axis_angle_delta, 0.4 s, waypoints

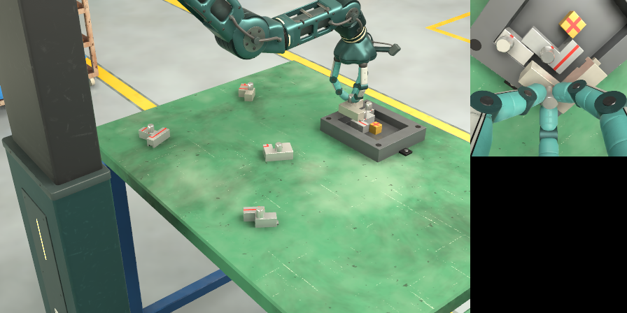R 628 -29 96, -3 -4 -100, -97 -22 4, 9, tips 0 -11 152, 11 7 152, -12 7 152. Base. Camera -443 -998 806, 50 69 -53, 80 -60 -2

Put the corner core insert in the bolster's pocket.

position: -0.2 -0.1 -0.9; rotation: -0.35 0.28 -0.89 1.1; gripper: 1.9; thumb: 0.0 2.4 -1.5; index: -3.1 -1.8 -2.6; middle: 3.0 -1.7 -2.4
base: 0.0 0.0 0.0
